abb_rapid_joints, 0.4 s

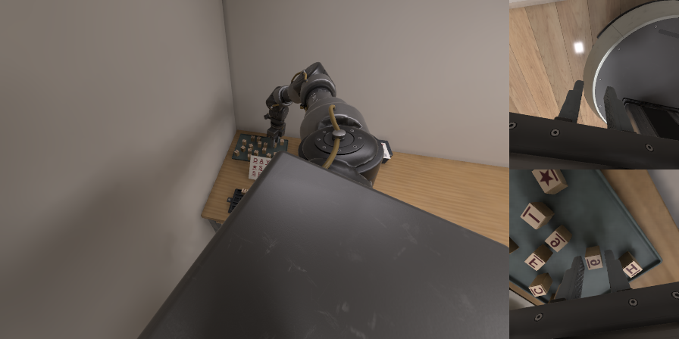R joints 74 70 -122 55 -46 20 -87, 372 -730 886, 0 0 -100, -13 -99 0, 30. L joints 7 11 -120 30 -1 -17 120, 73 253 480, 0 0 -100, 0 -100 0, 30. Torso joints 883. Base. Head -58 53. Camera 90 -64 1571, 32 -51 -80, -85 -53 0
T_ROB_R: MoveAbsJ [73.6,69.8,-121.7,55.1,-45.9,19.8,-87.4], vmax, fine, tool0;
T_ROB_R: g_MoveTo 29.8;
T_ROB_L: MoveAbsJ [7.2,11.1,-120.2,30.1,-1.0,-17.0,119.8], vmax, fine, tool0;
T_ROB_L: g_MoveTo 30.0;
Set_torso [883.4];
Set_base [0.0,0.0,0.0];
Set_head [-57.9,52.6];

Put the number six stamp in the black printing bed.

T_ROB_R: MoveAbsJ [72.4,69.0,-121.7,53.9,-45.0,20.5,-87.0], vmax, fine, tool0;
T_ROB_R: g_MoveTo 10.1;
